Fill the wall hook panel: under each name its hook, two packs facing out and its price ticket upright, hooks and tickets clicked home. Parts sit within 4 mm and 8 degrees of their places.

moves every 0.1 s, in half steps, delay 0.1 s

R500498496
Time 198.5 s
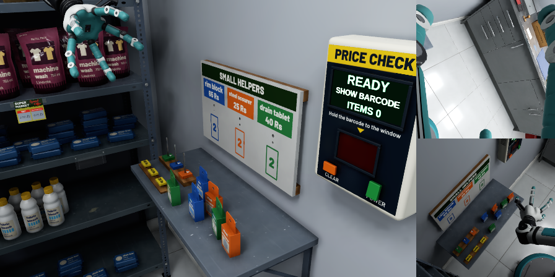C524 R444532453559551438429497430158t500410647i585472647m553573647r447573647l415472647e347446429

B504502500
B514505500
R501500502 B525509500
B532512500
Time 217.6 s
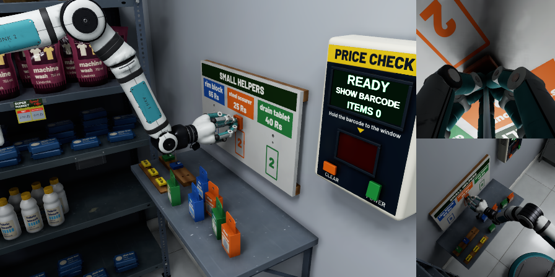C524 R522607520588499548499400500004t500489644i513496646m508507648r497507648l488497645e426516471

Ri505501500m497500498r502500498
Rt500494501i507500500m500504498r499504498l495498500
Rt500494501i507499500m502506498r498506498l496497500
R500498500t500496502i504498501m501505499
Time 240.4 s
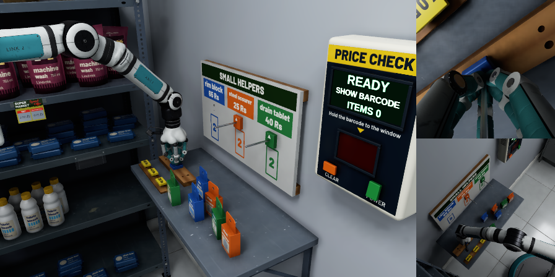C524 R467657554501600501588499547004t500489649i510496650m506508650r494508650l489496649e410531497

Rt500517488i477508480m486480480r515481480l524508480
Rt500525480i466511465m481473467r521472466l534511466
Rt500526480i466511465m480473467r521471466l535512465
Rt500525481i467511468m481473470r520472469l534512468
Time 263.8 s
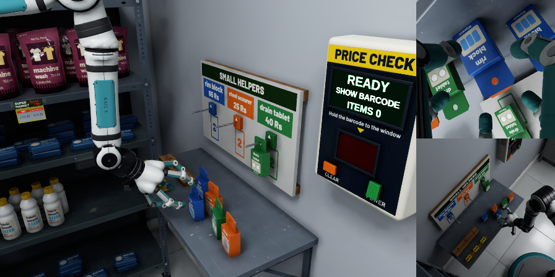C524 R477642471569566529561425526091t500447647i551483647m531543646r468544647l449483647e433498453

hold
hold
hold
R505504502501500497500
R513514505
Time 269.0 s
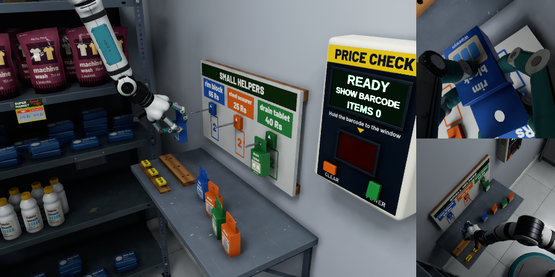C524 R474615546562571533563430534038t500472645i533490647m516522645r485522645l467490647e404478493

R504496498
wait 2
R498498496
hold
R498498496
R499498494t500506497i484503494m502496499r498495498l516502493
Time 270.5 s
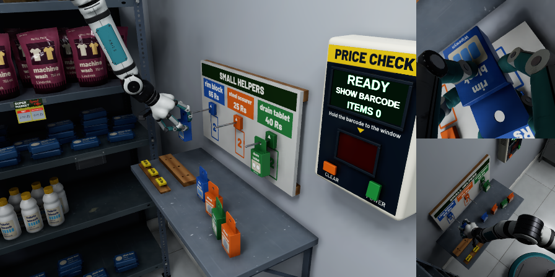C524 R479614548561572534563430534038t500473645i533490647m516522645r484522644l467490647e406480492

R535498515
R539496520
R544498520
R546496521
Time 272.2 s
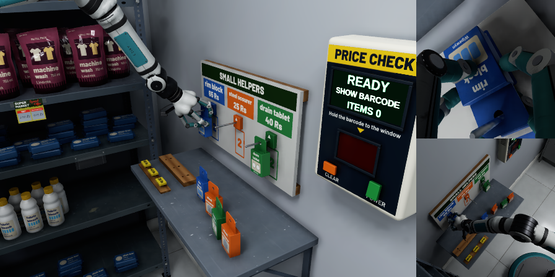C524 R496615558561572534563430534041t500471645i535490647m516523645r484523645l465490647e411491493

R498498495t500497500i502499500m503503500r498503500l498498500
R497496493t500491500i506497499m507508500r494507500l494497499
R495490493t500487501i509496499m509511501r492510501l490496499
R492482492t500486501i510496500m509512502r491512502l489496500
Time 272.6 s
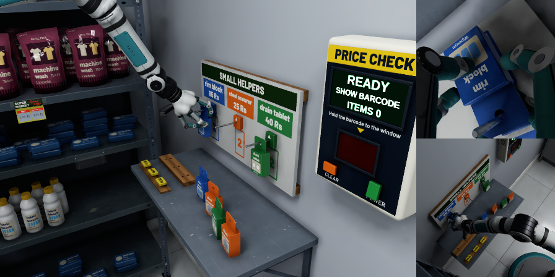C524 R496615557561572534563430534052t500465645i538488647m520528645r480527645l462488647e411490492

R488472492t500487501i511497500m508511501r491512502l489497500
R484462489t500488501i510497500m507510501r492511501l490497500
R473460479i506498500l494498500
R462464468l498499500
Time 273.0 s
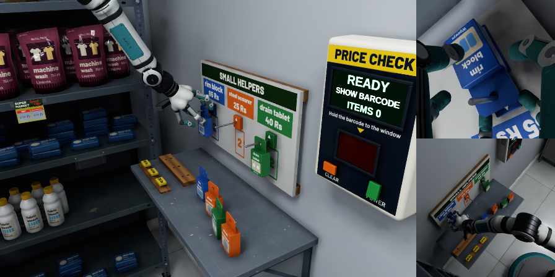C524 R492607555561572534563430534087t500448647i551484647m530542647r470542647l448483646e408481491

R462474447502502499500
R468488422502504499500m501501500
R479504407499506498500
R487516401499506498500
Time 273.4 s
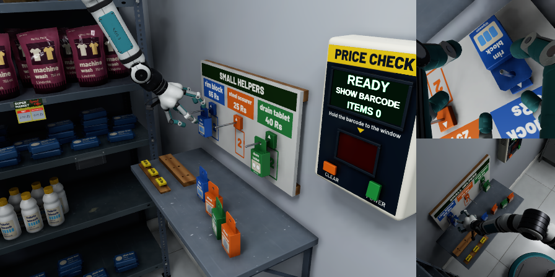C524 R485605540563571533563429532091t500447647i552483647m531543647r469543646l448483646e407472486

R493524398501506497500
R497528399501508497500
R501530402501508497500
R503532403501508497500
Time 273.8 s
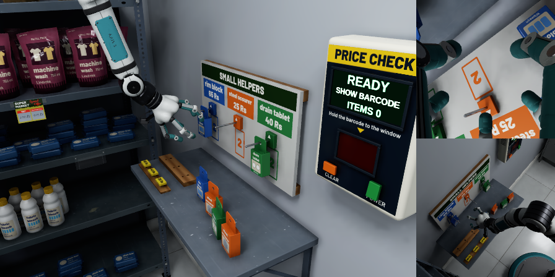C524 R485610521565570530563428529091t500447647i552483647m532543647r469543646l448483646e411472480

R503534401501508497500
R505536402501506497500
R506536404501506497500
R506536404501508497500
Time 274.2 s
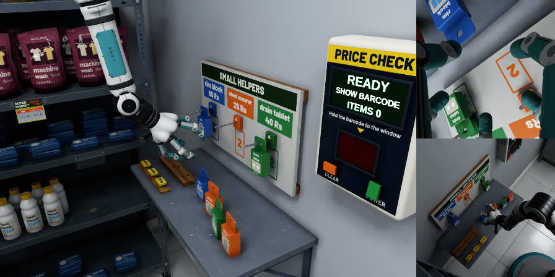C524 R486618499568568528563427525091t500447647i552483647m532543647r469543646l448483646e419476472

R508536403501508497500
R509538405499508498500
R509538405499508498500
R509538406501506497500
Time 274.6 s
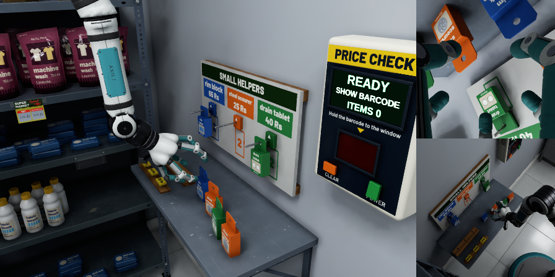C524 R488627478570567524564426521091t500447647i552483647m532543647r469543646l448483646e427483460

R512540407501506497500
R513542409501506497500
R513540420501506497500
R516536436499506498500
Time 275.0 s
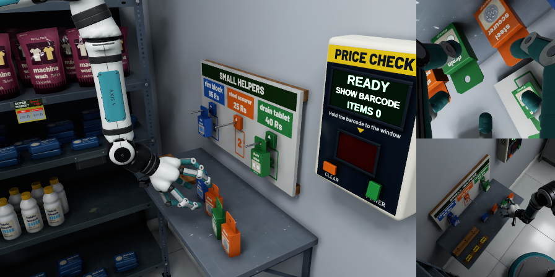C524 R491636458572565521563424518091t500447647i552483647m532543647r469543646l448483646e433492445

R516526461
R512516482
R506508493
hold
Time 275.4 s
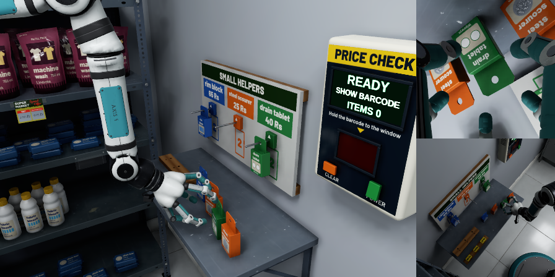C524 R494642451573565520563424517091t500447647i552483647m532543647r469543646l448483646e435500438

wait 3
R498498501
R497496503
R497496503
R499498503
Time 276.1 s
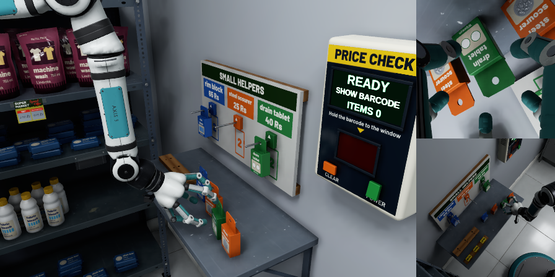C524 R494642451573565520563424517091t500447647i552483647m532543647r469543646l448483646e435500438

hold
hold
R504504500
R513512501501502497500
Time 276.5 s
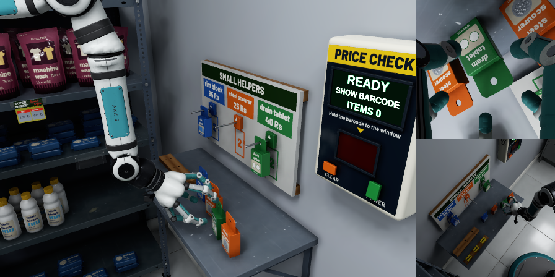C524 R494642451573565520563424517091t500447647i552483647m532543647r469543646l448483646e435500438

R526524504
R534532509
R537532510
R532528508t500502500i498501500m499499500r501499500l502501500
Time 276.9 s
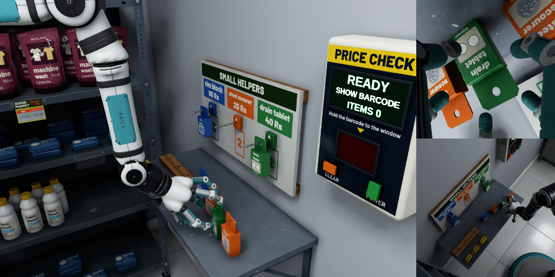C524 R500647453574564519562424516091t500447647i552483647m532543647r469543646l448483646e436506439

R522520506t500505500i495502500m497496500r503496500l505502500
R512512503
Rt500503499
R500498500t500507498i491503498m494492498r505493498l509503498
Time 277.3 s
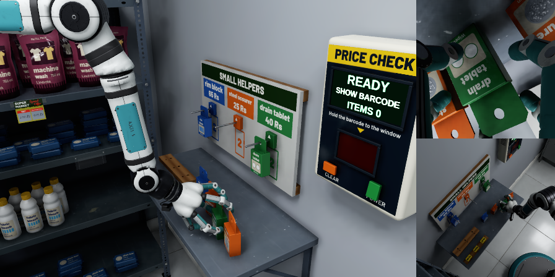C524 R506652454574564519562423516084t500450647i548485647m530541647r471541646l452484647e436512440

Rt500502500i498500500m499499500r501499500l501500500
Rt500504500i497501500m498497500r502497500l503501500
Rt500506501i496501501m498497501r503497501l504501501
Rt500509500i492503500m495493500r505493500l508503500
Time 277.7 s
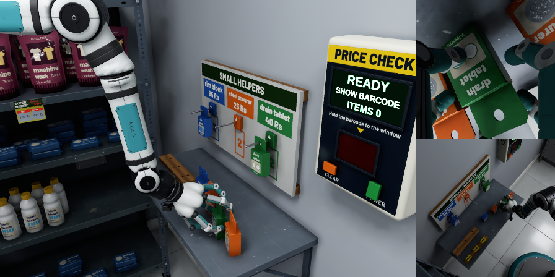C524 R506652454574564519562423516075t500454646i544486646m527537646r473537646l456486646e436513440

Rt500511500i490503500m494491500r506491500l510503500
Rt500511500i489504500m493491500r507491500l511503500
Rt500505500i491503500m496495500r506492500l510503500
Rt500499500i500499500m497496500r503497500l499500500
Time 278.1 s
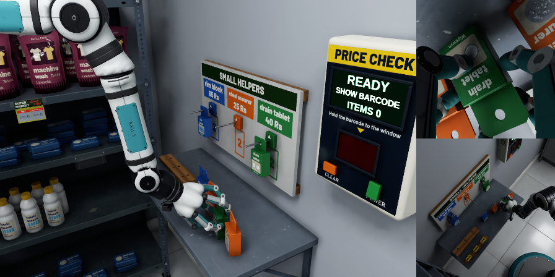C524 R506652454574564519562424516050t500468647i534489647m520527647r480527646l465489647e436513440

Rt500501500i496500499m499499500r500499500l503501499
Rt500505498i491502497m496495498r502496498l508502497
Rt500509497i486504495m494492496r505492496l513504496
Rt500509496i485505494m493490495r507491495l515504494
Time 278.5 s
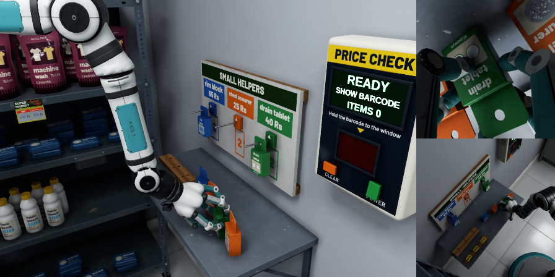C524 R506652454574564519562424516046t500469646i534489647m518525647r482525646l465489647e436512440

Rt500506498i485504494m495493497r505493497l515504494
Rt500504499i484504494m497494498l516504494
Ri485504494r503494498l514503495
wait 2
R497488499r502494498
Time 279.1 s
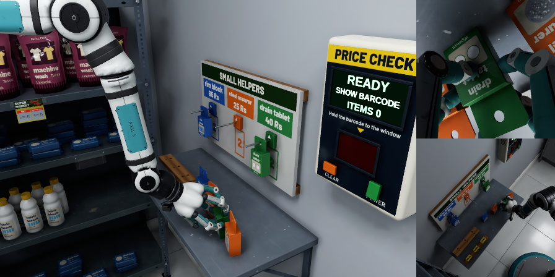C524 R506652454574564519562423516038t500473645i533490647m515522645r485522645l466490647e436512440

R497474499
R500450500498496501500
R501430502499492503500
R505412507498486505500
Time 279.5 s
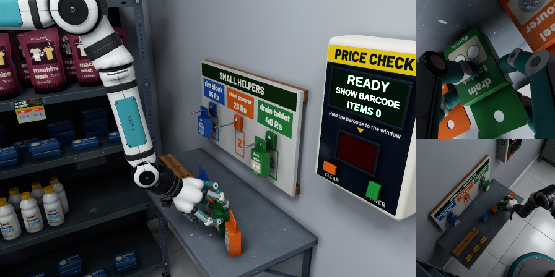C524 R506647454574565520563424517038t500473645i533490647m515522645r484522645l466490647e436507440

R510404513499482507500
R519404524499482507500i485503494m499494498
R527412536499482507500
R534426542499484507500
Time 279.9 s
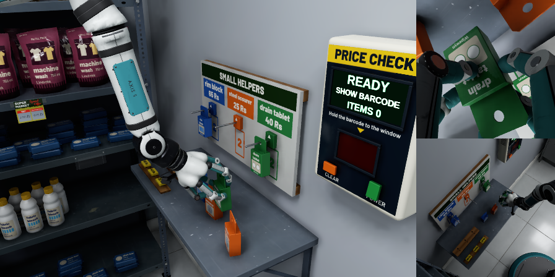C524 R509627457568568527564427525037t500473645i533490647m515522645r484522645l466490647e433488439

R535444539498488505500
R530468528499492503500
R521484517498494501500
R509494507i485503494r501494498l515503494
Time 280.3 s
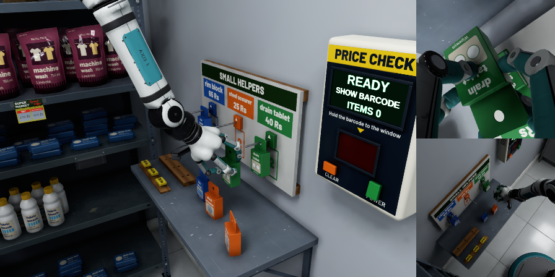C524 R516615466562571532564430532037t500473645i533490647m515522645r485522645l466490647e430480441

hold
R497498499502500499500
hold
hold
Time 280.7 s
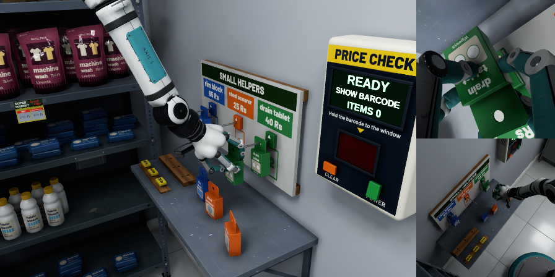C524 R517614467561572533563430534037t500473645i533490647m515522645r484522645l466489647e430480442

R506498504
R515496509
R523496514499500503500m500495498r500494498
R529496516
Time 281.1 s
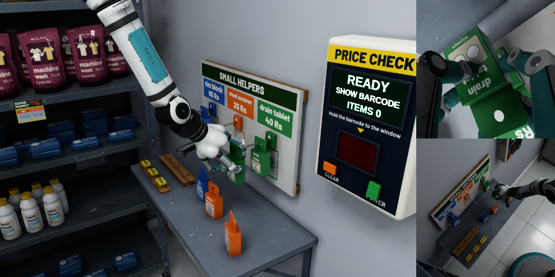C524 R519615468561572533563430533037t500473645i533490647m515522645r484522645l466489647e430481442

R532498519
R532498519
R535496520
R535496520
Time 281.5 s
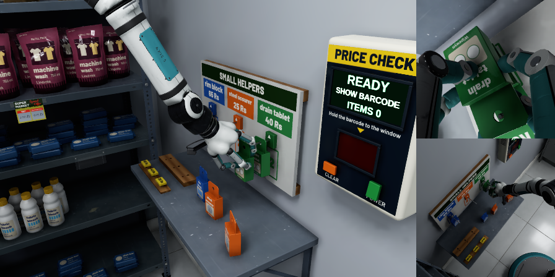C524 R527615472560572533564431534038t500473645i533490647m515522645r484522645l466489647e431485444

R526500515
R515502509i484503494m501495499
hold
R500498500
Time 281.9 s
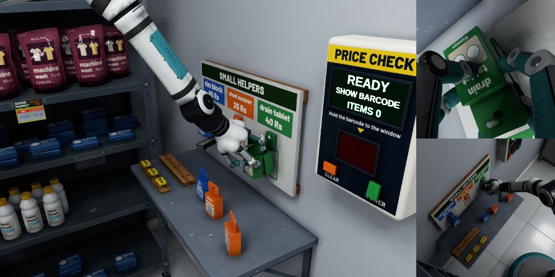C524 R533615475560573533564431534038t500473645i533490647m515522645r484522645l466489647e432489446

hold
hold
Rt500503499i488502495m501496499r499496499l512503495
Rt500501500i496501499m500499500r500499500l504501499
Rt500499500i501500500m500501500r500501500l499500500
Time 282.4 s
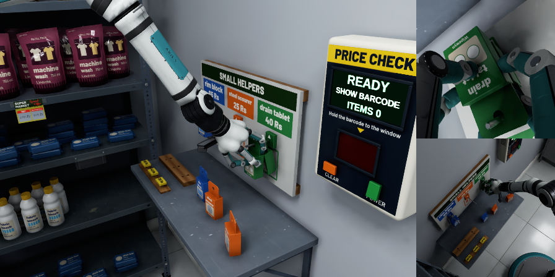C524 R533615475561572533564431534038t500473645i533489647m516522645r484522645l466489647e432490446

Rm501501500
Rt500499500r499501500
Rt500499500i500499500m501501500l500499500
Rt500496500i502499500m503503500r497503500l497499500
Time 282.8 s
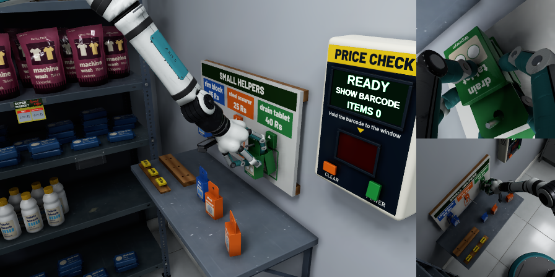C524 R533615475561572533564431534040t500472645i535489647m516523645r484523645l464489647e432490446

Rt500490500i506497499m507508501r493508501l494497499
Rt500487501i509497499m509512501r489513501l491496499
Rt500486501i510497500m509512502r490513502l490496500
Rt500490501m506509501
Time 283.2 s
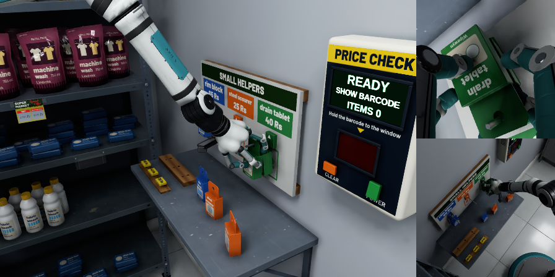C524 R533615475561572533564431534057t500463646i539487647m521529645r478529645l459487646e432490446

Rl496499500
Ri501500500m502503500l499500500
Rt500499500l501501500
R497496499t500499500l502501500
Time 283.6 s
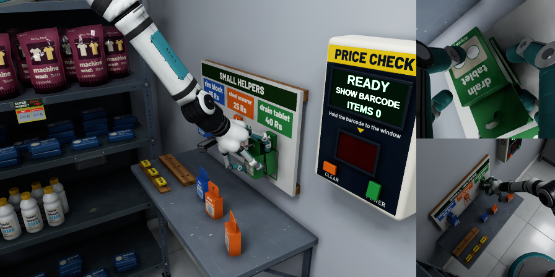C524 R533615475561572533564431534077t500453646i546485647m527538646r472538647l453485647e432490446

R492492497
R489486494t500498500i501499500m501502500r499502500l500499500
R486474493t500495500i504498500m503504500r497505500l496498500
R482464493t500494500i505498500m504505500r496505500l495498500
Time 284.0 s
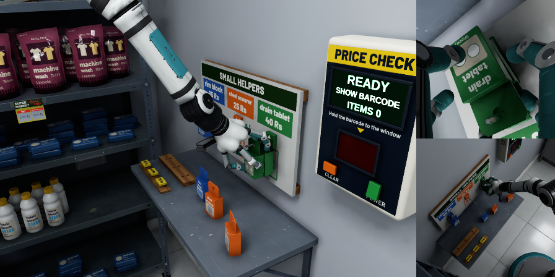C524 R532614475561572533564431534079t500452646i546485647m528539646r472538647l454485647e432488446

R470460487r497504500l495499500
R457464475501502497500
R444476461501506497500
R438494448501510497500
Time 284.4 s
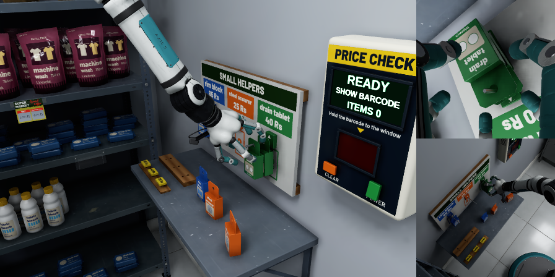C524 R526606472562572533564430533091t500447646i550484647m531543646r468543647l449484647e429478444

R439518441501512497500
R444540437502512495500
R451554438502514495500
R457562440500516496500
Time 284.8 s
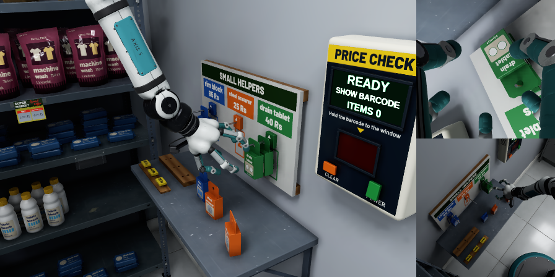C524 R512611457567569527564428526091t500446646i551483647m532543646r468543647l449484647e428476437

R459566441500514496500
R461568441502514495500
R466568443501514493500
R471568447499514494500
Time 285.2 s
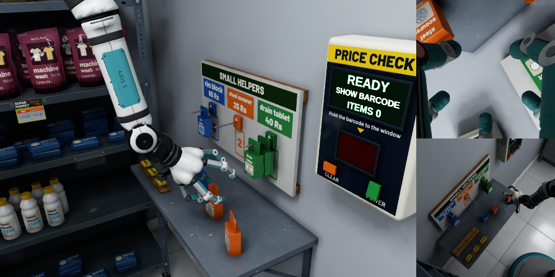C524 R505624446571567521564426519091t500446646i551483647m532543646r468543647l449484647e432484433

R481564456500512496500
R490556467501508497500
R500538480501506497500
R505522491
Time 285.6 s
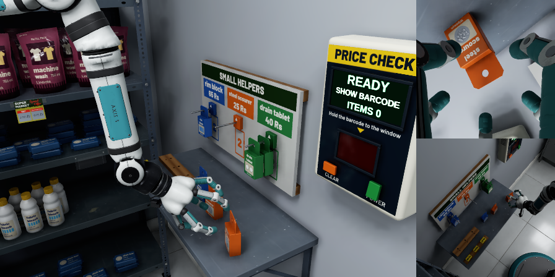C524 R501639436575564515563423513091t500446646i551483647m532543646r468543647l449484647e435498427

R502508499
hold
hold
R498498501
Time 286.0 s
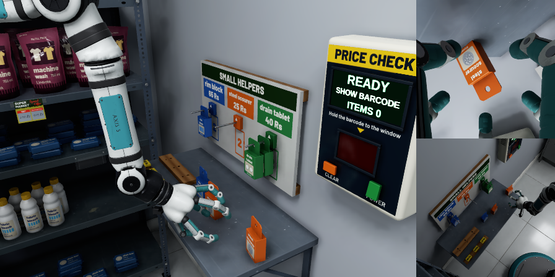C524 R502642434576564515563423512091t500446646i551483647m532543646r468543647l449484647e435502427

R500498500
R508498494
R521498489500496500500
R541500478500490500500
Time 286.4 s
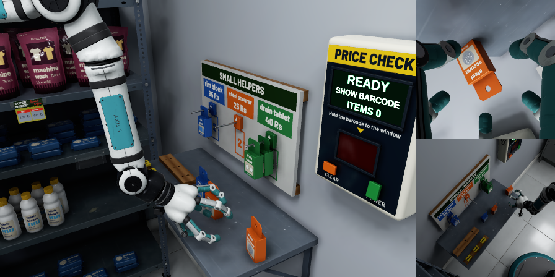C524 R504642434576564515563423512091t500446646i551483647m532543646r468543647l449484647e435502427

R558500468500486500500
R562504467500484500500
R558508473500486500500
R549518492501492497500
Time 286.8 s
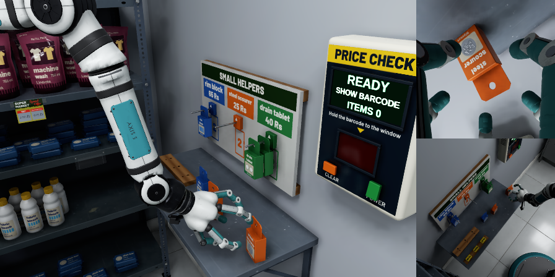C524 R518643427573564524561423520091t500446646i551483647m532543646r468543647l449484647e435509419

R541526508501496497500
R537530514500498500500
R534528513t500502500i498501500m499499500r501499500l502500500
R524522511t500505500i496501500m497496500r503496500l505501500
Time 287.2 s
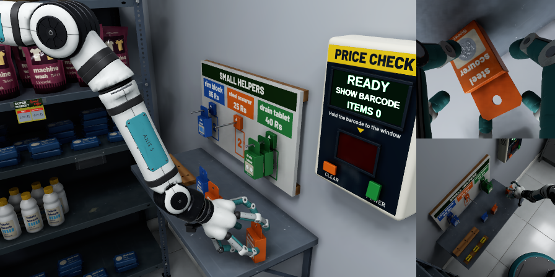C524 R527649429573563525560423520091t500446646i551483647m532543646r468543647l449484647e435517420

R514512507t500504500i495502499
R506504504t500501500i499500500m500499500r501499500l501500500
Rt500501500i499500500m499500500r501500500l501500500
Rm499499500r501499500
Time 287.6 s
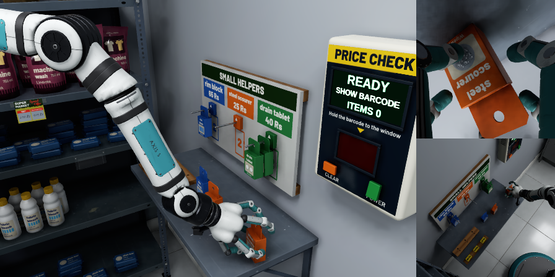C524 R530652430573563525560423520084t500450647i547485647m530541646r471540647l452484647e435524422

Ri498501500l502501500
Rt500505500i495502500m497496500r503496500l505502500
Rt500508500i492503500m496494500r505493500l508503500
Rt500510500i490503500m494492500r506491500l510503500
Rt500511500i489504500m493491500r507490500l511504500
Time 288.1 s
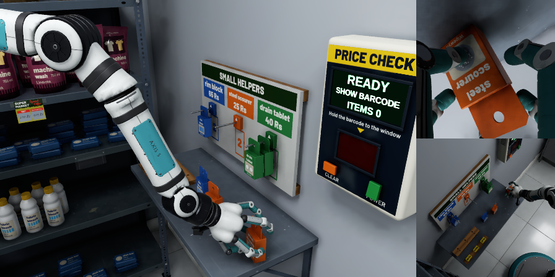C524 R530652430573563525560423520072t500456647i541487647m526536647r474536647l458486647e435524422

Rt500511500i489504500m493490500r507490500l511504500
Rt500507500i495502500m494491500r503496500l507502500
Rt500505500i499500500m497496500r503496500l500500499
Rt500502500i497500499r501499500l503500499
